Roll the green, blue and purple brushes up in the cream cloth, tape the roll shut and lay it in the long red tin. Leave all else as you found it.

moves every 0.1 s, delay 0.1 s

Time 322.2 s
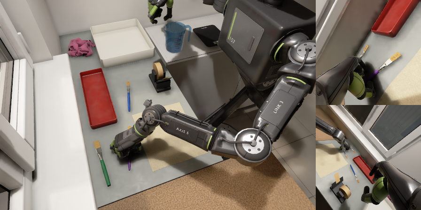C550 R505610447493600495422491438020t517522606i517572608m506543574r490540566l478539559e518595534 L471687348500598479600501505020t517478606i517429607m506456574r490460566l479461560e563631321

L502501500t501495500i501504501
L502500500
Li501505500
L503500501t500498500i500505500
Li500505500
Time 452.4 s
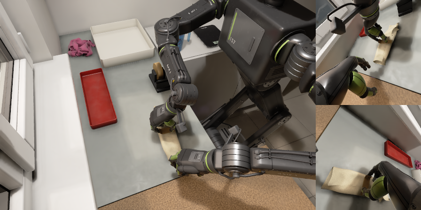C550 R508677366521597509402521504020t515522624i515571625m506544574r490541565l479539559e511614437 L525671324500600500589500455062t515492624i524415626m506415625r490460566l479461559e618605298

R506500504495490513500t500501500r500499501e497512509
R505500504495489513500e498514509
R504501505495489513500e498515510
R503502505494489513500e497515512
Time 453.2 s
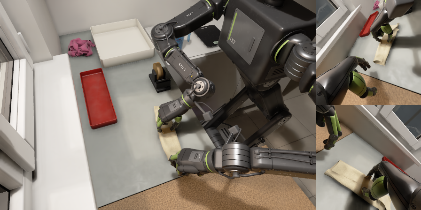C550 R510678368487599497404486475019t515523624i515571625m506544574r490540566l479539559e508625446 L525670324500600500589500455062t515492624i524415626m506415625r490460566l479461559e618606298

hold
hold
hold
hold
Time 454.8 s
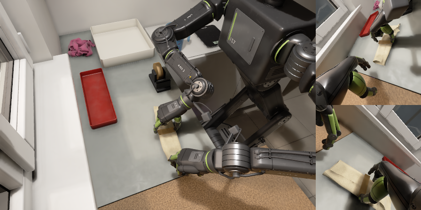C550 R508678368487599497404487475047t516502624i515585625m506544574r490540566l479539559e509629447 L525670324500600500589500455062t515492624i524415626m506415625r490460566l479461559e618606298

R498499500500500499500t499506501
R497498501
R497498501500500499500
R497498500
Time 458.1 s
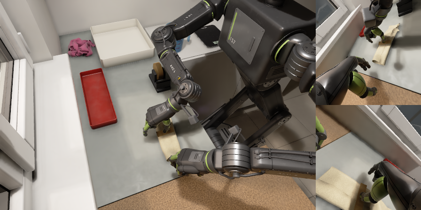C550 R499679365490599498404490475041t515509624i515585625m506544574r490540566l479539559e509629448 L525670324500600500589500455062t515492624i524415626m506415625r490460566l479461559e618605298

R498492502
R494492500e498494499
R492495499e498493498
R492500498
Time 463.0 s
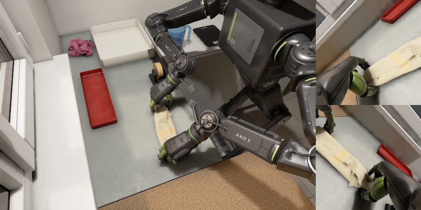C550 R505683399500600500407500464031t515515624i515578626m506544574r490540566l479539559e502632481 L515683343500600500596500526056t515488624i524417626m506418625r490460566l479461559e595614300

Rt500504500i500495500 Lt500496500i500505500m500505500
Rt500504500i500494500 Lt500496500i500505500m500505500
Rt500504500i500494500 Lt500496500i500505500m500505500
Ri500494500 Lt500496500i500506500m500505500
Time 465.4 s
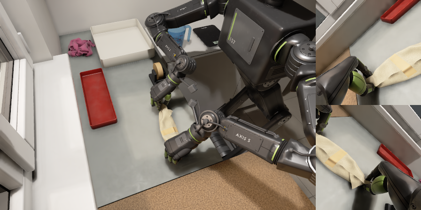C550 R505682399500600500407500464000t514536625i516552626m506544573r490540565l479539559e502632481 L515683343500600500596500526009t515477624i522455624m506452624r490459565l479461558e595614300

Rm500500497r500500497l501501497 Lt501488498i499504499m500505499r500500497l501499498
Ri502486495m500500497r500500497l501501497 Lt500490498m500504499r500500497l500500498
Rm500500497r500500497 Lt500490498l500500498
R500499501m500500497r500500497l500500498 Lt500489498r500500497l500500498
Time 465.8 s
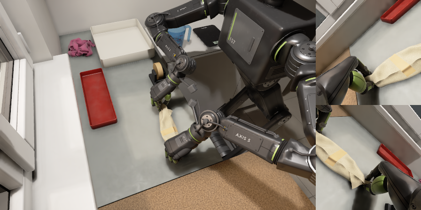C550 R505682399500600500407500464000t515536625i518551626m506544569r490540561l479540555e502632481 L515683343500600500596500526002t516473624i522456623m506456624r490460561l479460555e595614300

R500496502m500500497r500500497l500500498 L501496501l500499498
R500492503m500500497l500500498 L501491500r500499497l500499498
R499487502m500500497r499501498l500501498 L499487499t500489497l500499498
R497483501m500500497e496489500 L498484499
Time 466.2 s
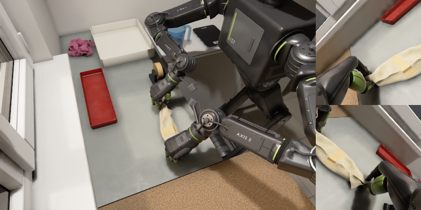C550 R505681399500600500407500464000t514536625i517551626m506544566r491540558l479540553e502631481 L515680342500600500596500526001t516471624i522456623m506456624r491459558l479460552e596614300

R496481500m500501498r500501499e496487499 L497481499r499499498l500499499
R496480500r500501499l500501499e496488499 L496480499
R496481500m500501499 L496481499r499499499
R496484500r500501499 L497484499r500499499
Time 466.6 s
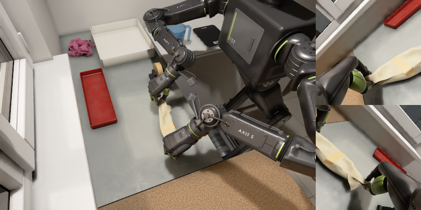C550 R503673399500600500407500464000t514536625i517551626m506545563r490541557l479541551e500627481 L513673341500600500596500526000t516471624i522456623m506456624r490458556l478459551e596610300

R498490501r500501499 L498490500
R500496501
Rr499501499
L501498501
R499498502 L499498502
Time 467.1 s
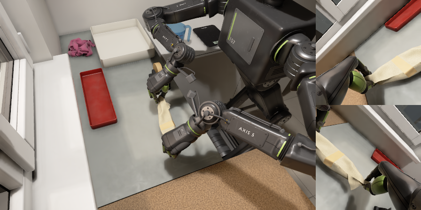C550 R502670398500600500407500464000t514536625i517551626m506545563r490543556l478542551e500624480 L512670341500600500596500526000t516471624i522456623m506456624r490457556l478459551e596609300

R490496508 L491496508500500501500
R479494514499500501500 L482494515
R466493522499501502500 L471492522499499502500
R458493527499501503500e501489534 L462492527499499503500
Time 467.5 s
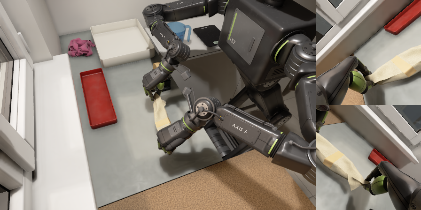C550 R496668402499600499407499464000t514536625i517551626m506545562r490543556l478542551e499623485 L507668345499600500596501527000t516471624i522456623m506456624r490457556l478459551e591610301

R455495529499501503500e503490535 L459494530499499503500
R454497528499501503500e504491533 L458496530499499503500
R455498528498500503500 L459497530499499504500e456501526
R455497528498500503500 L459497530499499504500
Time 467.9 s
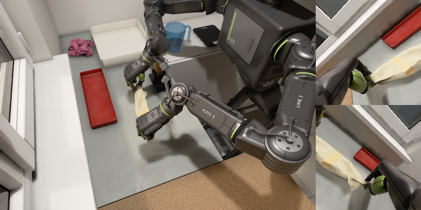C550 R475667414495600498406494465000t514536625i517551626m506545562r490543556l478542551e501619499 L488667357495600498596505528000t516471624i522456623m506456624r490457556l478459551e572611309

R455498528499501503500 L459498530499499504500
R454499528499501503500 L459500530499499503500
R454500528499501503500 L459499530499499503500
R455499528499501503500 L459499529499499504500
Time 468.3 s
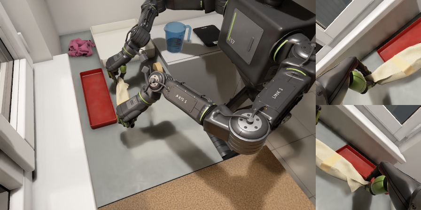C550 R455667426491600496406490466000t514536625i517551626m506545562r490543556l478542551e504618510 L470667370491600497595510529000t516471624i522456623m506456624r490457556l478459551e555612323

R455499527499501504500e503495508 L459499529499499504500e470502542
R456500527499501504500 L459500528499498504500e473501545
R458502526499501503500 L463504526e477503545
R463508522499500502500 L469511522499499503500
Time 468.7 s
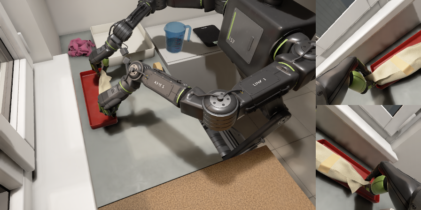C550 R435667438486599495406486468000t514536625i517551626m506545562r490543556l478542551e505616514 L452667383486599495594515531000t516471624i522456623m506456624r490457556l478459551e542613341

R474515514499500502500 L480517514
R487521507 L490521506500500502500
R495520503 L497521501
R499516501 L500516499
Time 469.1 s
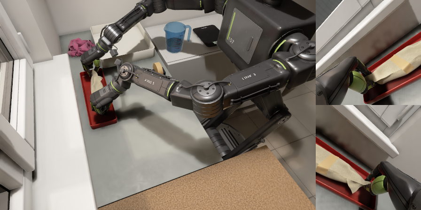C550 R424675444485599494407484468000t514536625i517551626m506545562r490543556l478542551e505619512 L443675389484599494593517532000t516471624i522456623m506456624r490457556l478459551e537618354

R501513500500500501500 L501512499
R502510500 L502510499
R502505499 L502505500
hold
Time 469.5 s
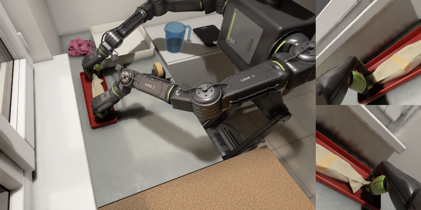C550 R424680444484599494407483468000t514536625i517551626m506545562r490543556l478542551e505622512 L443680389484599494593517532000t516471624i522456623m506456624r490457556l478459551e537621356

L501499499
hold
hold
hold
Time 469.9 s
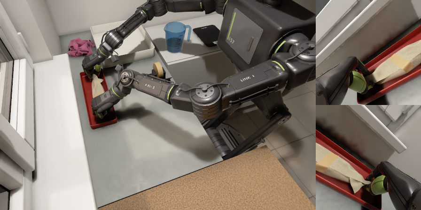C550 R424681444484599494407483468000t514536625i517551626m506545562r490543556l478542551e505622511 L443680389484598494593517532000t516471624i522456623m506456624r490457556l478459551e537622357

L502499498
R501499498
L502498498
hold
R502498500
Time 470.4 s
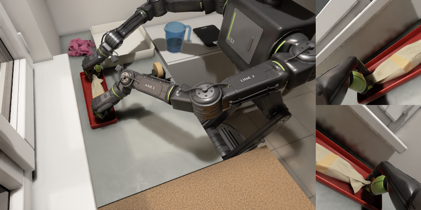C550 R424681444484599494407483468000t514536625i517551626m506545562r490543556l478542551e505622511 L443680389484598494593517532000t516471624i522456623m506456624r490457556l478459551e537622356

L502499499
Rt502512496i502489496m500500501r500500501l500500501 Lt500491498i500501500m500501499r500500501
Rt502503498i500500499m500499505r500499504l501499503 Lt500496499i502491502m500491501r500500503l500501501
Rt501493499i498513500m500501507r500498509l501498507 Lt499501500i502480503m500480502r500502508l501502506
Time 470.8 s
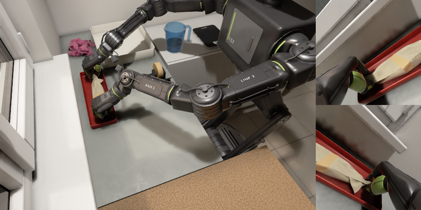C550 R424681444484599494407483468000t514536625i517551626m506545563r490543556l478542551e505622511 L443680389484598494593517532001t516471624i522456624m506455624r490457556l478459551e537622356

Rt501490499i498518500m500499509r500499506l500498505 Lt499505501i501483501m500483501r500502505l501502507
Rt501490500i498519499m500499507l500499503 Lt499506501i500484501m500484500r500501503
Rt500494500i499510499r500500502l500500502 Li499491499r500500502l500500504
Ri500503500 Ll500500502
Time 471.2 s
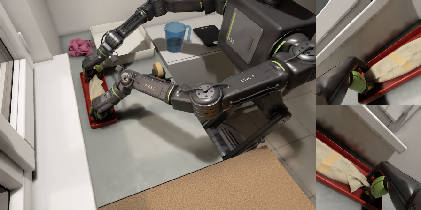C550 R424681444484599494407483468013t515527624i516566625m506544572r490541563l478539557e505622511 L443680389484598494593517532022t515473624i524437626m506436625r490459562l479461558e537622356

Ri500499500m500500501r500500502 Lm500499500r500500502
Rl501500501 Lr500500502
Rr500499501
hold
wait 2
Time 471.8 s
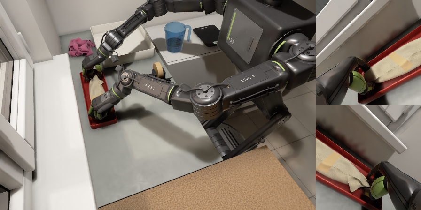C550 R424681444484599494407483468016t515525624i515569625m506543574r490540566l479539559e505622511 L443680389484598494593517532029t515475624i523431625m506432625r490459566l479461560e537622356

hold
R501497501 L502496498
R500494504 L503494495
R500488507 L505488492
R502480507 L507481493
R508470507e502485512 L512471497e502483486
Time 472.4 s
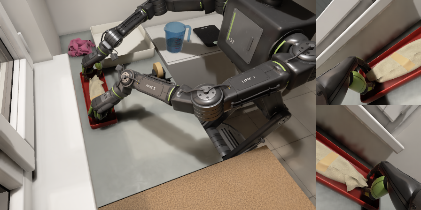C550 R424679446484599494407483468016t515525624i515569625m506543574r490540566l479539559e506621513 L444678387484598494593517532029t515475624i523431625m506432625r490459566l479461560e538621353

R516461510e505481519 L519462500e503477482
R526460513e510482525 L529460503
R535467518e517486532 L540467506
R539474519500500500500e519489531 L544473507
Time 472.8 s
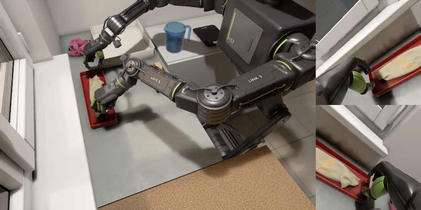C550 R430664450484599494407483468016t515525624i515569625m506543574r490540566l479539559e509614521 L451664387483598494593518532029t515475624i523431625m506432625r490459566l479461560e540612345

R537478518e519492527 L542478506
R530483515e516491521 L534483504
R522488511e513493516 L524488503
R513493505 L515494502
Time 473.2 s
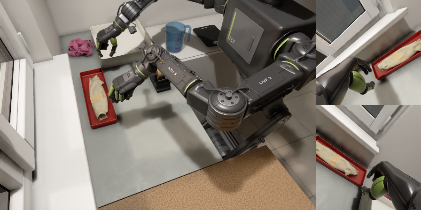C550 R445655458483598494407482468016t515525624i515569625m506543574r490540566l479539559e517609534 L468654389483598494593518532029t515475624i523431625m506432625r490459566l479461560e544607336

R506496501 L506497501
R502499500 L502499499
hold
hold
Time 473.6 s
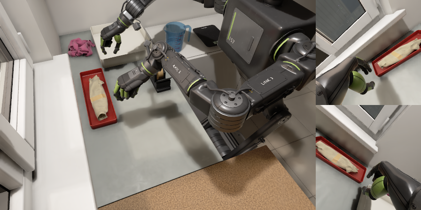C550 R448653459484599494407483468016t515525624i515569625m506543574r490540566l479539559e519609536 L472653390484598494593517532029t515475624i523431625m506432625r490459566l479461560e545607335

hold
hold
hold
hold
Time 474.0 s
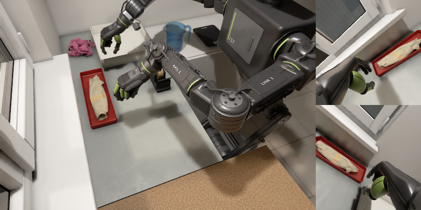C550 R448653459484599494407483468016t515525624i515569625m506543574r490540566l479539559e519609536 L472653390484599494593517532029t515475624i523431625m506432625r490459566l479461560e545607335

hold
hold
hold
hold
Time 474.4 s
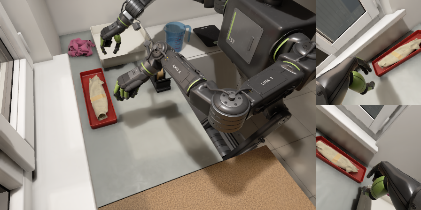C550 R448653459484599494407483468016t515525624i515569625m506543574r490540566l479539559e519609536 L472653390484599494593517532029t515475624i523431625m506432625r490459566l479461560e545607335

done
